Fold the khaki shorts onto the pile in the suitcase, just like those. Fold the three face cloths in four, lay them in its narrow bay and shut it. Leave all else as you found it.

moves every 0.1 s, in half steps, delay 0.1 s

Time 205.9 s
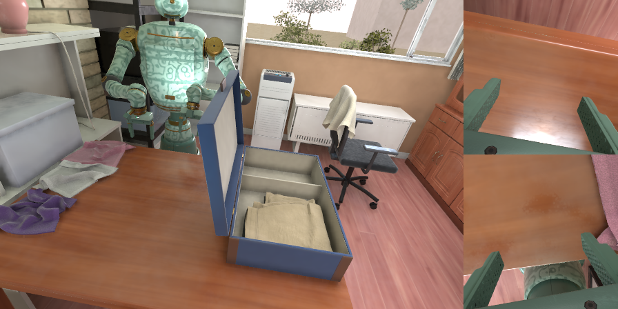C531 R402652514501600500400501507089e350605564 L456651532492591459598500481088e525614586

R499518501e485520484 L499520501e499536496
Re490504490 Le496520498
L500500500
hold
hold
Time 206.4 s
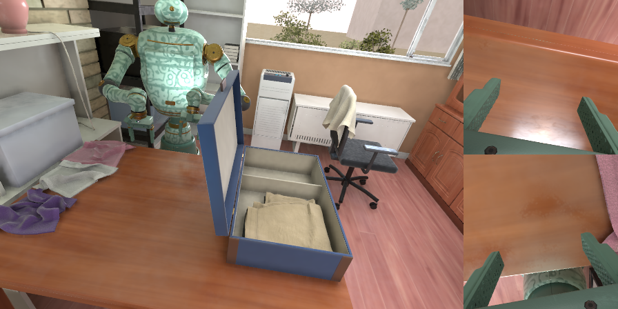C531 R402655514501600500400501507089e347607562 L456655532492591459598500481088e525619585

hold
R495502494499498501497 L489502502500500500497
R489502485 L473502503500498500500
R476504471500496500493 L450504505500496500495
R463508458500492500488 L429506506501494499488
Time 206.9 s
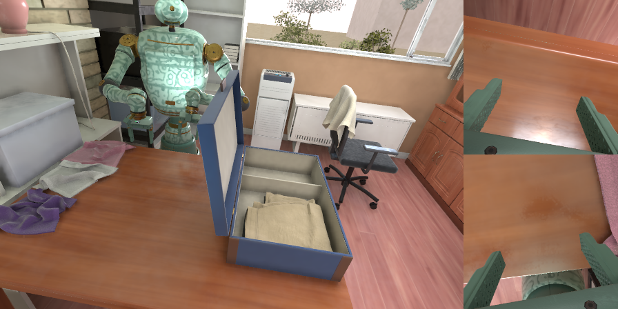C531 R400656512500600499400500506080e348606562 L452655533492591459598500482080e520622584

R455510446500490500500 L412506508501492499500
R453510443499490501493 L405508509500490500494
R454510447499492501500 L402508509500492500500
R456510456499492501495 L403508508500494500494
R457510463 L401506505500496500500
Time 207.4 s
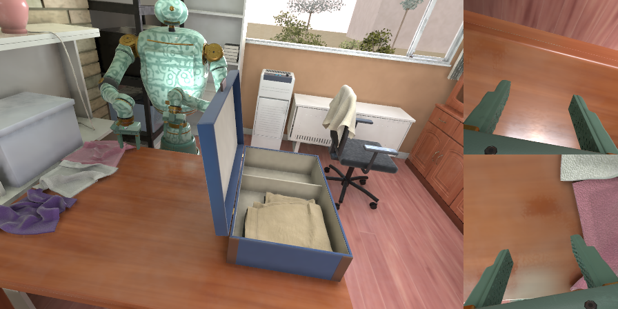C531 R390659500499600500400499498067e349603559 L430657534496591460599500488067e499629580

R460510474500496500495 L399506503500496500495e406502484
R461510484 L398506502e409492481
R465510492500498500495 L398506499499500501495e411486484
R466510496 L400504498e414480487
R469512499499500501496 L402504498499502501496e416474486
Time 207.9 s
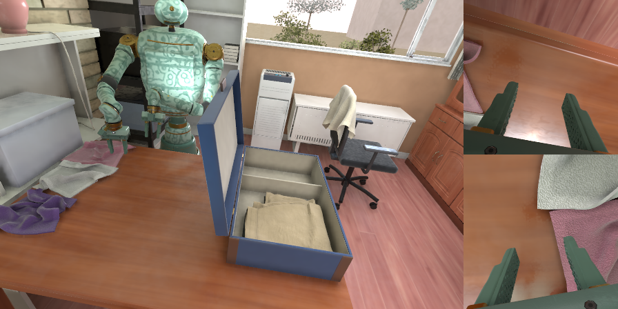C531 R379662493499600501400499494052e348601558 L401659534497591459600499491051e468628575

R470510500 L410506497e423470487
R473510500 L418506497e431468490
R479506501 L438502498
R487504501 L463500499
L486500499
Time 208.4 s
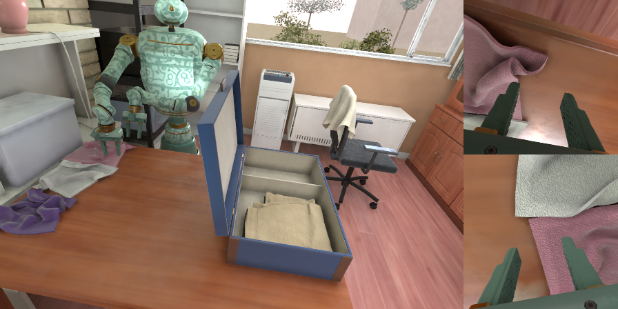C531 R372664493499600500400499494048e345601559 L380660533498591459600499491047e452621573

L497500500
hold
hold
R500500500 L501502501500504500500
R500502500 L503504500500508500497
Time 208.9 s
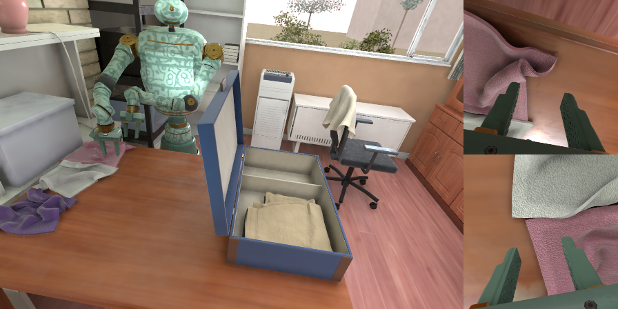C531 R371665493499600500400499494048e345601559 L379660533496591459599499489047e452621573

R501506501501500501500 L504506502500516503500
R501508501500500503497 L506508503500524503500
R501510501500500503500 L508510503501528504500
R500512503500498503500 L508510503500532506496
R500512503500498503500 L508512503498534504500
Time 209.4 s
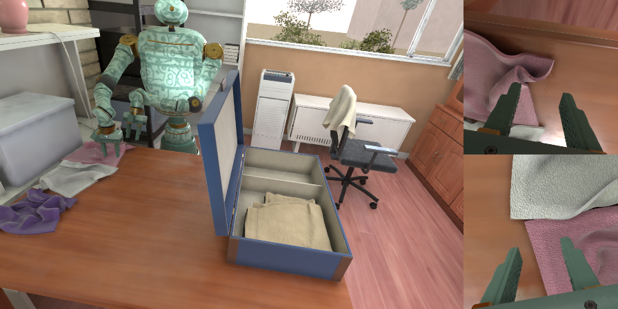C531 R371667493497600501400497494045e346601559 L381662533487591461596501472040e458622571

R503510503 L508512503500534503500
R503512503500500503500 L508512503501534504500e540494479
R500512503 L508512503501532504496e540492479
R499512501500500503500 L508514503500530503500
R499514501500498503500 L506514503500526503500
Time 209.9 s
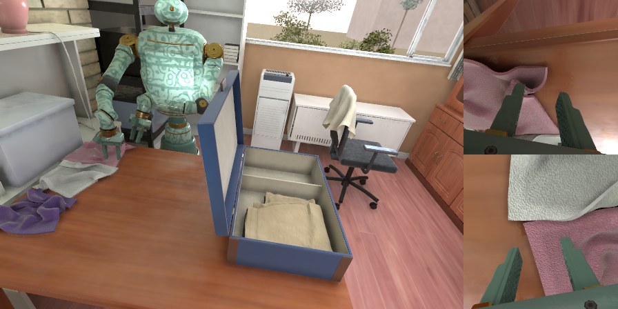C531 R371670493494600501400495493045e348603559 L383666534472590467581504442036e470621565

R501514501 L500516500500520503500
R501516501499500501500 L497518497500516503500
R500518500 L496522496500510503500
R500520500 L492524494
R499518501 L492524494500502500500
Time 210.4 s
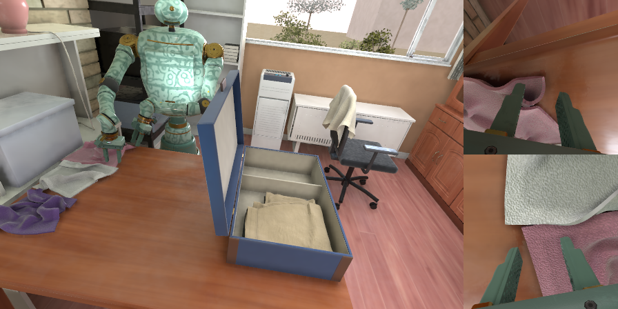C531 R372675493493600500400493493045e350603559 L382671533466590471573506432036e473621565

R500516503 L492520494
R501512501 L493514496
L496508498
R500502500 L497504500
L499500501
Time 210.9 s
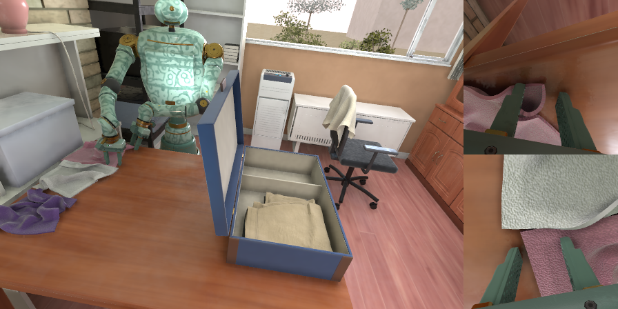C531 R372678494493600500400493493045e352604559 L380675532466590472573506432036e470621565

hold
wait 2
R500500500 L500500500
R500502500 L500502500
R500504500 L500504500
R500504500 L500504500
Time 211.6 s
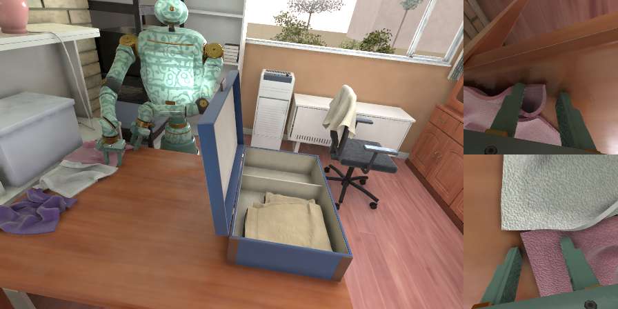C531 R372679494493600500400493493045e353604559 L380676532466590472573506432036e470621566

R499504499 L500504500
hold
R500504500
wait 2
R497504500500500500495 L499504501501500501496
R494504500501500501500 L496504504
